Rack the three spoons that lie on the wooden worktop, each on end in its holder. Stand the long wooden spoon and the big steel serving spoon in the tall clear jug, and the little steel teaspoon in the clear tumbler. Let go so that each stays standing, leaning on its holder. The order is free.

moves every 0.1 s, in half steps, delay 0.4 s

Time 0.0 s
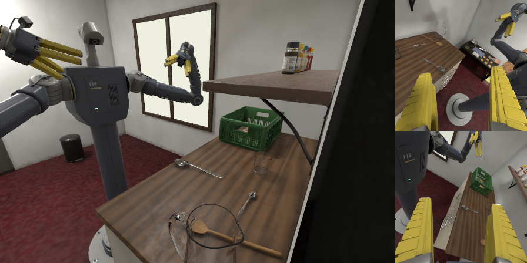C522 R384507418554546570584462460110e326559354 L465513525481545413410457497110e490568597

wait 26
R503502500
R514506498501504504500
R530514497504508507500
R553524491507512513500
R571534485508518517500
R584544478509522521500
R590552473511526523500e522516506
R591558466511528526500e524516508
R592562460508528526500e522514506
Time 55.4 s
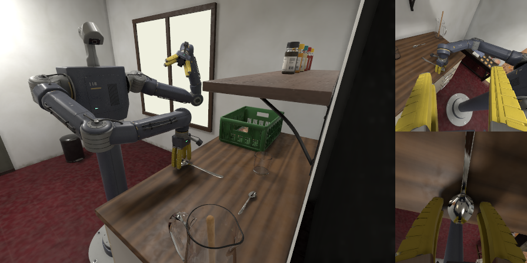C522 R474623451497600501454499411075e406564400 L465513525481545413410457497110e490568597

R500498500500500500460
R500498500500500500460
R500500500
hold
R500500500500500500460
R500500500500500500460
R500500500500500500490
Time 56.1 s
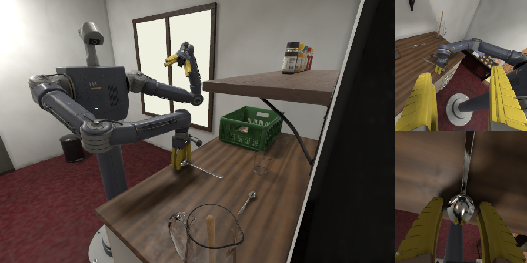C522 R474624451497600501454499411075e406564400 L465513525481545413410457497110e490568597

R500500500500500500490
R500500500500500500490
hold
hold
hold
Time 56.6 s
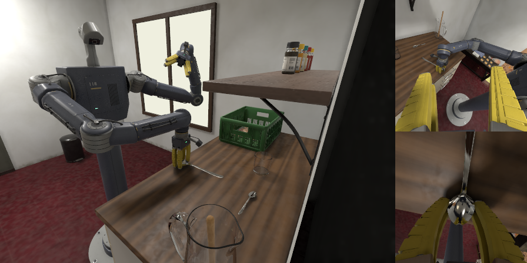C522 R474624451497600501454499411051e406564400 L465513525481545413410457497110e490568597

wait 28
R500486500
R501470499501500501500
R502450496506504500500
R500440492510510499500
R500430483516516496500
R501428475521522496500
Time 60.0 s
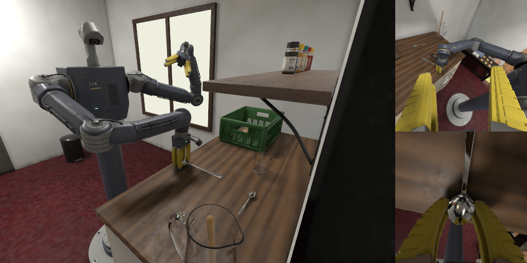C522 R474622451497600501454499411051e406564399 L465513525481545413410457497110e490568597

R501426469526528495500e466506461
R501426463527528494500
R500428459526528495500
R501428455526528495500
R501428452526528495500
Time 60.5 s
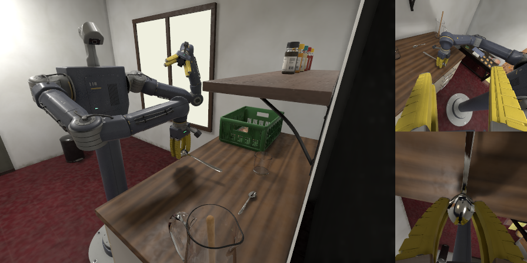C522 R474605447500599514443512419051e403559393 L465513525481545413410457497110e490568597

R503430448527528494500
R503432445527528494500
R503434442526528495500
R503432439524530494500e469512479
R503432436524530494500
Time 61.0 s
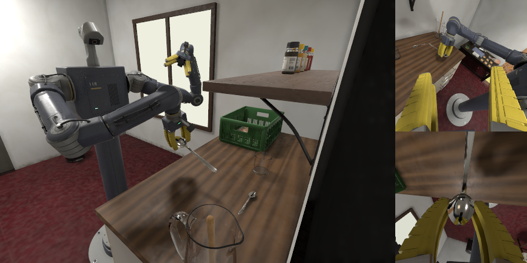C522 R474586436512593535425532441051e393560383 L465513525481545413410457497110e490568597

R504436435526528492500
R505438432526528492500
R505438432524530494500
R507438429524530494500
R509440428524528491500
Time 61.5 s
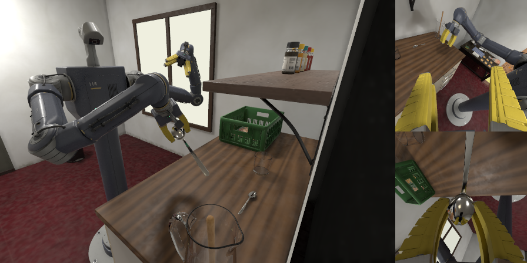C522 R475569420528582551416546472051e385562377 L465513525481545413410457497110e490568597

R508442427524528491500
R508442424524530491500
R509442422524530491500
R512446422524530491500
R512446422524530491500e500502500
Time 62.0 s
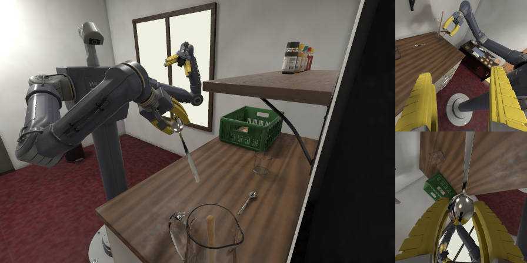C522 R477553402547566558417555505051e379563373 L465513525481545413410457497110e490568597

R513448421524530491500e503502503
R515450423524530491500
R516452421523530489500
R518452420523530489500
R520454420523530489500
